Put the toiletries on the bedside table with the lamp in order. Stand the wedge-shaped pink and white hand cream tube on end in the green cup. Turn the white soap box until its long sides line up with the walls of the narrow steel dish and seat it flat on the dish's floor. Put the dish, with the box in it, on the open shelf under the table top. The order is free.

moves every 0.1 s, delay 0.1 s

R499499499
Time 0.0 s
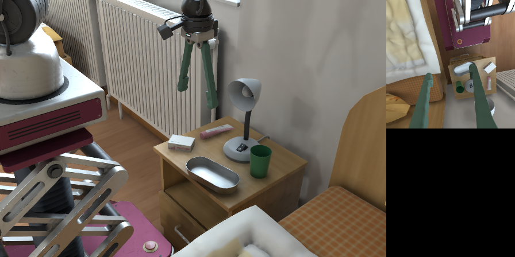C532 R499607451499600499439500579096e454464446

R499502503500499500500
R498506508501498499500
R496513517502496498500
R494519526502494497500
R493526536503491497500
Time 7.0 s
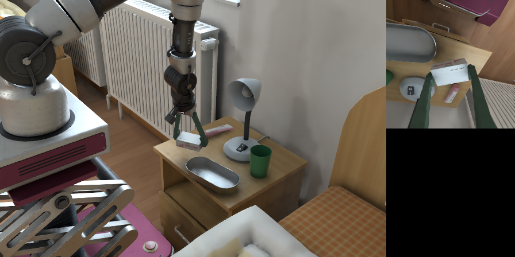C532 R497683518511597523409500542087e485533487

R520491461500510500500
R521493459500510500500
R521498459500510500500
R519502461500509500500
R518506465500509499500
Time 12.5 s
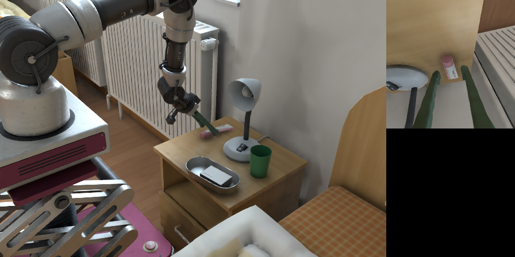C532 R513692552548579538438500579056e482554503

R500500500
hold
R499499499
R500499499500500499495
R501501499
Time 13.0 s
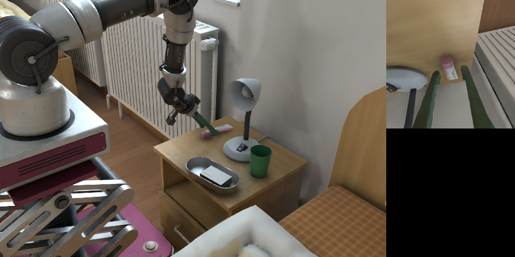C532 R513692553548579538438500578056e482555503

R501503500
R502504500
R502504500
R501504499
R500504499
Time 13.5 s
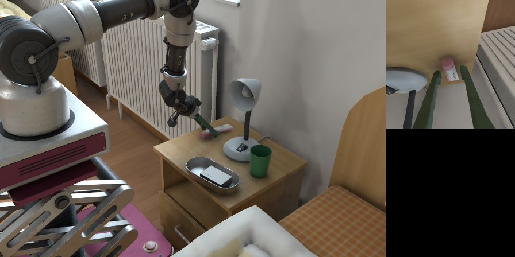C532 R514694553549579538438500578051e483557504

R500505499
R500505499
R499504499
R499504499
R499499499
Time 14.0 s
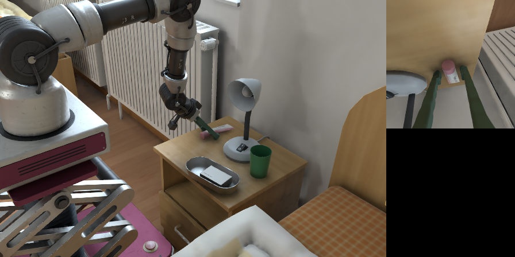C532 R514697553549579538438500578050e483560504

hold
hold
hold
hold
hold
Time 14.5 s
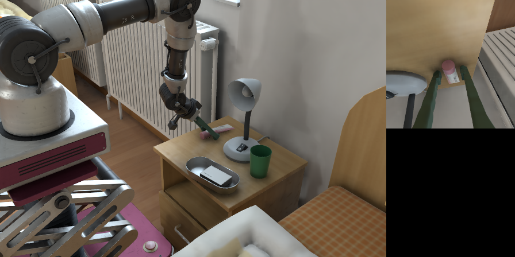C532 R514697553549579538438500578051e483559504

R499499500500501500470
R499498500
hold
hold
hold
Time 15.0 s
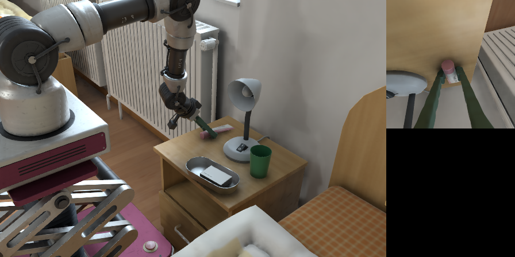C532 R514697553549579537439500579027e483559504

hold
hold
R499499499500500500493
R499499499500500500504
hold
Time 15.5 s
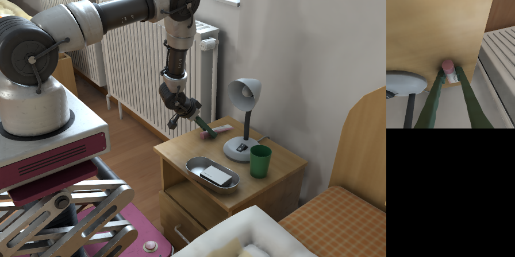C532 R514697553549579537439500579026e483559504

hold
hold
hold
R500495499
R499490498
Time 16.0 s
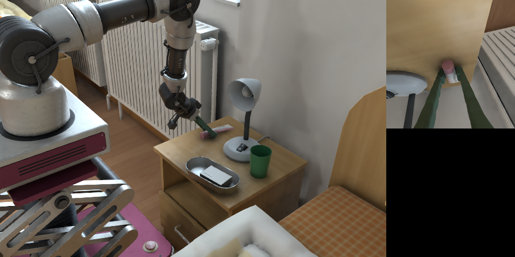C532 R514697553549579537439500579026e483559504

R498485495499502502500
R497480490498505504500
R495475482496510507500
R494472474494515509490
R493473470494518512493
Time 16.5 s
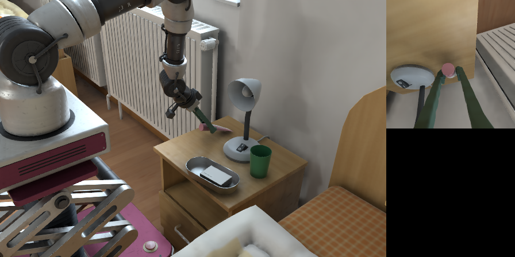C532 R513686547546584529448499585028e480548503

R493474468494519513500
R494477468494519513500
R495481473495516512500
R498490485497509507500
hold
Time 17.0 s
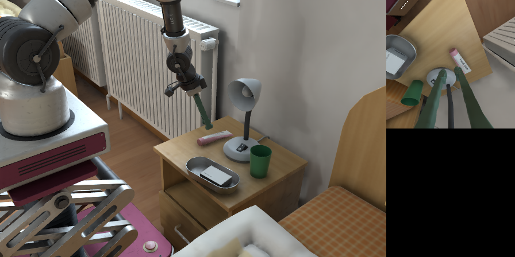C532 R510674533532594509476499597021e468528506

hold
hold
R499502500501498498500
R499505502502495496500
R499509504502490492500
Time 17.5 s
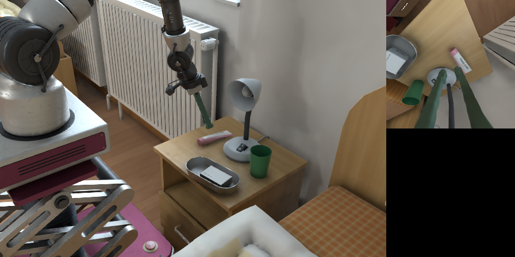C532 R511675533533594509475499597021e466528508

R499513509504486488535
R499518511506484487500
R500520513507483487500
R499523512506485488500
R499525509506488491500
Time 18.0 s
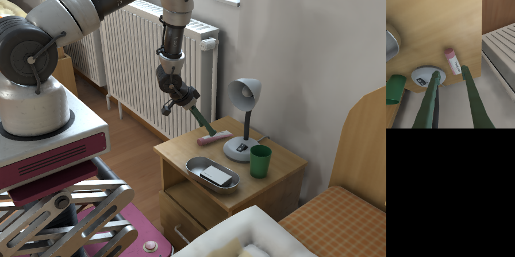C532 R511684539547584527450500586056e481541500

R500520505504492494500e515539495
R500512501e508526498
R500505500501499499500
hold
hold
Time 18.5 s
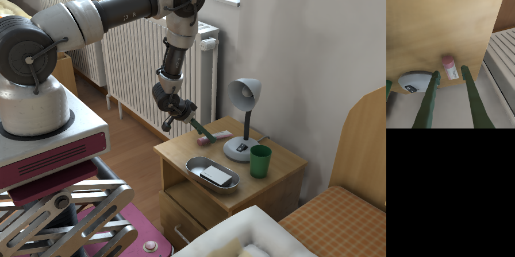C532 R511692541550579536441500581056e486555498

hold
R500500500500500500495
R501502500
R501503501
R501504501
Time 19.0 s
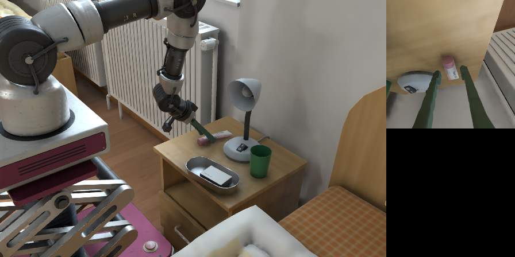C532 R511693542550579536442500581051e486555498

R501504501
R501504500
R500504500
R499504499
R499504499
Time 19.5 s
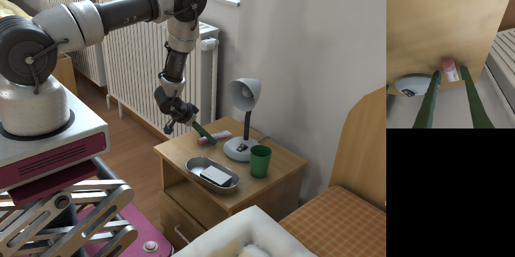C532 R512696542550579536441500581051e487558498

R499505499
R499505499
R499499499
hold
hold
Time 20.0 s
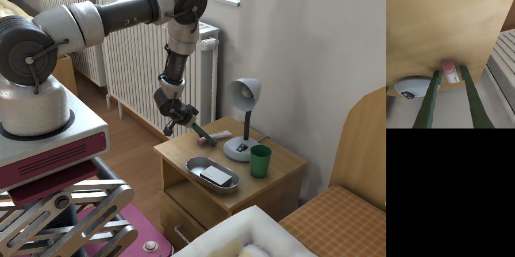C532 R512697542550579536442500581051e487559499

hold
R500499500
hold
R500499500500500500469
R499499499
R499498499
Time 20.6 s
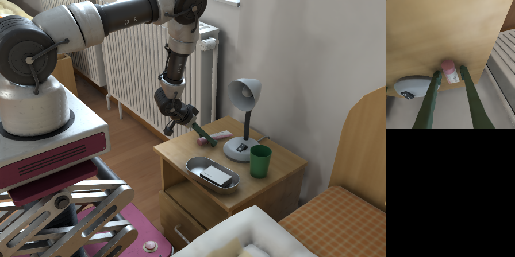C532 R512697542550579536441500581042e487559499

hold
hold
hold
hold
R500499499500500500492
hold
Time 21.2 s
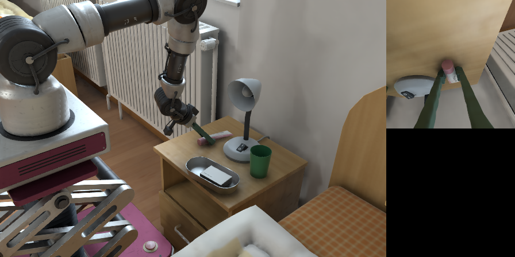C532 R512697542550579536441500581026e487559499

hold
hold
hold
R499495499
R499490499500501500500
R498484496499503501500
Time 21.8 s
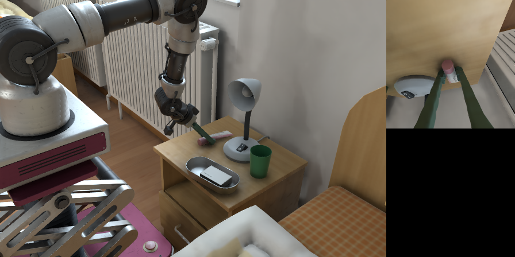C532 R512696542550579536441500581026e487558498

R497478492498506503500
R497471485496510507500
R496467479495515510500
R496467475494518512500
R496469474494519514500
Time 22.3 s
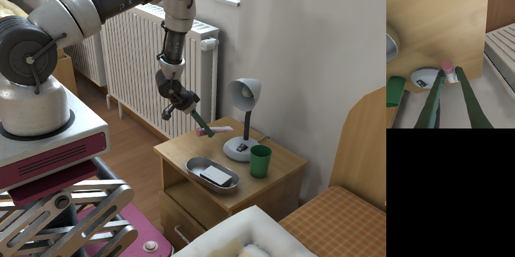C532 R511683536547585525454499589026e482541498

R496473476495518514500
R497479478496516512500
R496483478496515511500
R498485482498514510500
R502483490500511507500e445515555
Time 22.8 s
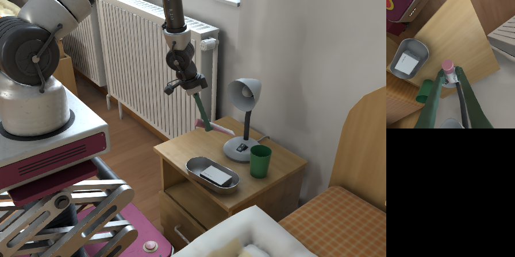C532 R509670524529595504484500599026e466523504

R503484491500510506500e457520545
R501486488500510506500e476520529
R503485483500513509500e492519517
R505482479501517513500
R507480477502520515500
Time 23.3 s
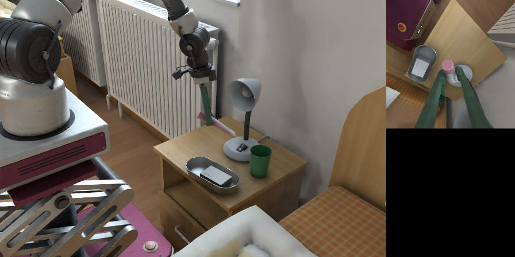C532 R511662518515599500506499600026e449523518

R509480477503521516500
R510481478505521516500
R512483480506521515500
R513485482507521514500
R514487484508520513500
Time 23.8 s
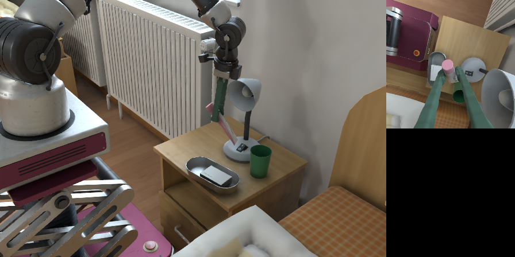C532 R517651507487599507545500590026e460525510

R516489485510520512500
R519489485512521512500e541523470
R521491487513522512500
R522493489513522511500
R522495490513521509500
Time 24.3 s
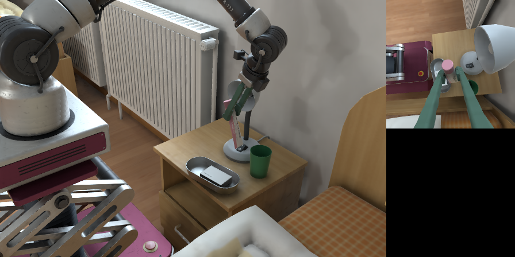C532 R527646499471590533576500565026e479530494

R523496491513520507500
R525498492514521506500
R527500493515521505500
R526500494515520504500
R522501496513517503500
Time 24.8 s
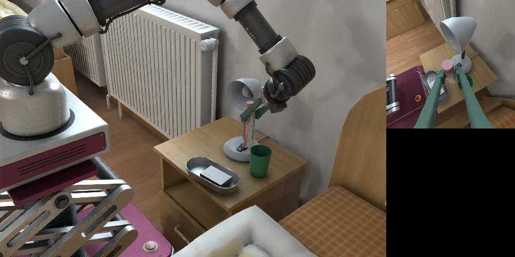C532 R541645495478573564595501531026e493537474

R517501498509513502500
R511501498506509501500
R505500498503505500500
R501499498
Re503513506
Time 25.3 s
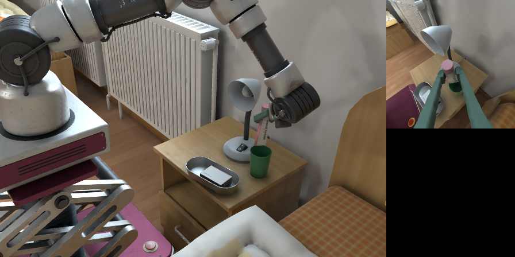C532 R549645494491561578599501510026e498542464

R499499500
hold
hold
hold
R499503500
R498509500
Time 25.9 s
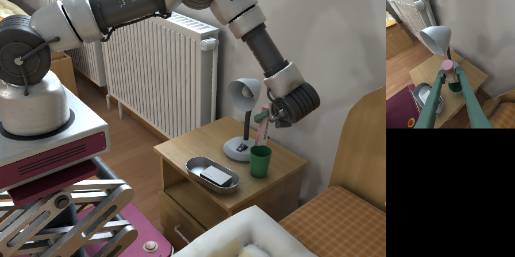C532 R550645494492562578600501510026e498543465

R498518500
R499525500
R499530500
R499532500
R499530499
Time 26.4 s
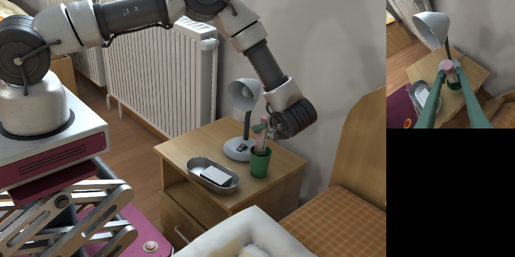C532 R549657494491561578599502510026e500551464

R499525499e506535500
R499519499e503529503
R498514500
R499508500
R499505499
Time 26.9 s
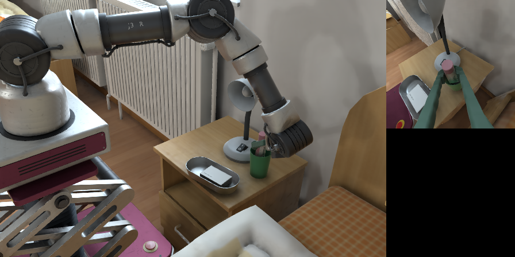C532 R549670494491561578599501510026e502562463

R499501499
hold
hold
R499499499500500500530
hold
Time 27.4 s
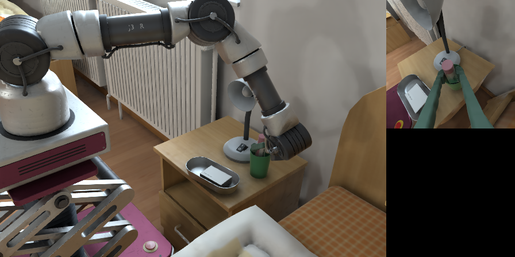C532 R549671494492562578600501510026e503563463

hold
hold
hold
R499499500
hold
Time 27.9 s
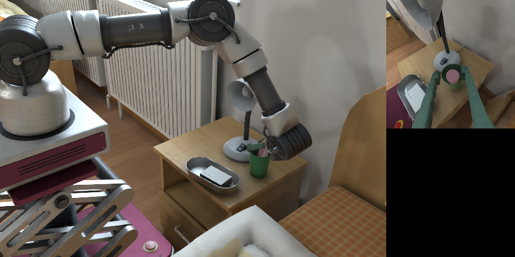C532 R549672494492562578600501510056e503563463

hold
hold
R499495498
R499490497
R499482494
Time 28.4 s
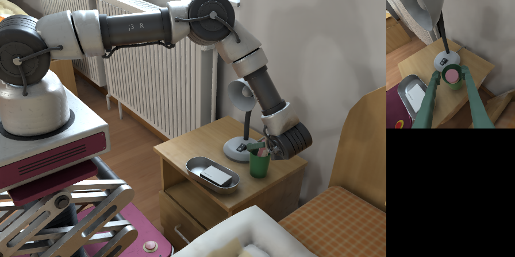C532 R550670494492562578600501510056e503563463

R499475492
R498470492499499499500
R494469491497498499500
R487474493491496498500e490478521
R480481495485494496500e484475534
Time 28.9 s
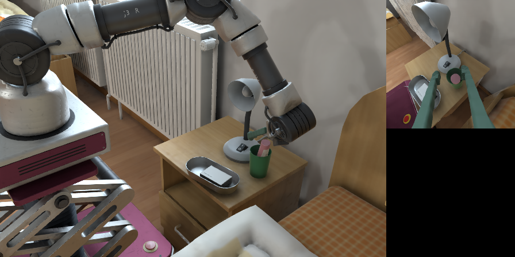C532 R548657490491565576599500511056e500551463

R473489497481491494500e478475543
R470497497478490492500
R468504498475490491500
R467508499475490490500
R468512498476490489500
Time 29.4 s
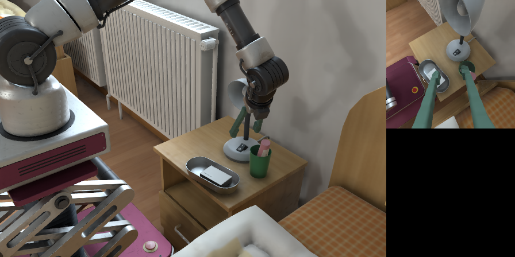C532 R533654489493589544596494528056e486532484

R471514498477491488466e462502554
R471517498476491486500e458509556
R471520498476491485500e456515555
R471522498478492485500e457523551
R472523498480493485500e455532551
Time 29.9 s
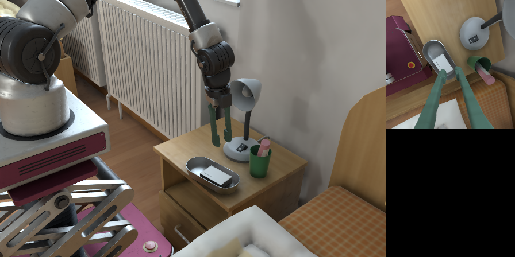C532 R517663488513599503587487547022e463528510

R470525497480494484500e443549557
R470525498480494482500e428566559
R471524498481494481500
R472522498483494482500
R473521498485495482500
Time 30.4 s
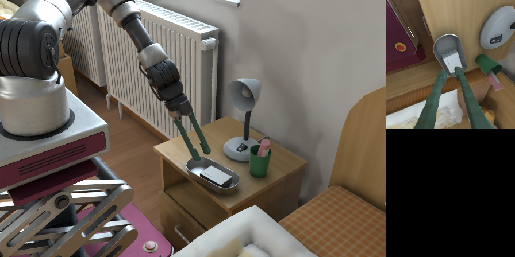C532 R503676487545585473575481563022e424555540

R475519499487495483500
R482513500490496488500
R488508499494498493500
R494504499497499496500
hold
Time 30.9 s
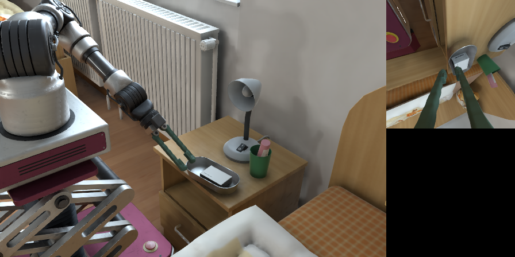C532 R494683487565566462566477572022e387585541

hold
hold
hold
R498500497500501501500
R496500493499502501500
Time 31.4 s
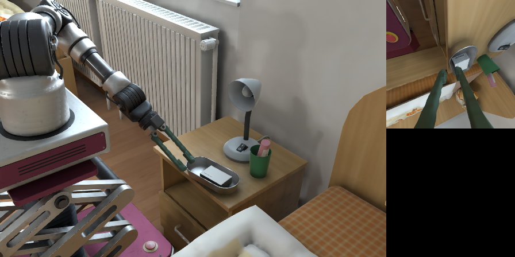C532 R494684487565566462565477572022e386586541

R494501486497504501500
R492501480495505502500
R490501477494506503500
R490499476493506502500e543481505
R491499478493505502500e548478504
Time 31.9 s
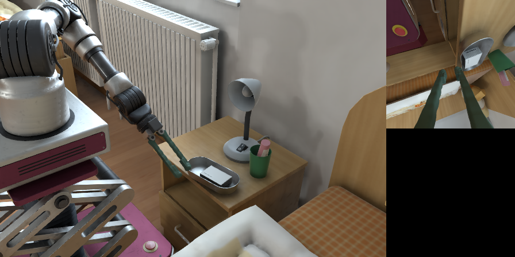C532 R490684478559564451572485567022e393582542

R493498483494503502500e552476502
R496497489495501501500
R500498496
R503499504501498500500
R506500511503496499500
